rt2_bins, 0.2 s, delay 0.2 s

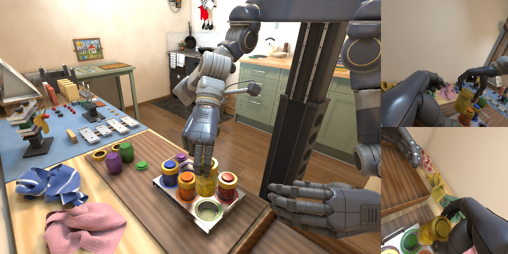R 499 82 217, 2 0 -100, 80 61 1, 50, tips 16 13 124, 23 78 125, 6 77 125, -10 43 56, -22 41 51. L 434 254 237, 7 -92 -38, -95 6 -32, 76, tips 15 -1 125, 21 -92 126, 4 -92 125, -12 -93 122, -28 -94 108. Base. Camera 757 375 524, -52 -72 -47, -81 59 0

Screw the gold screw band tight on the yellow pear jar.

0 118 120 134 129 125 195 163 127 128 128 128 128 128 128 128 128 128 128 128 128 128 128 128 128 128 128 128 128 52 128 128 128 128 128 128 128 128 128 128 128 128 128 128 128 128 128 128
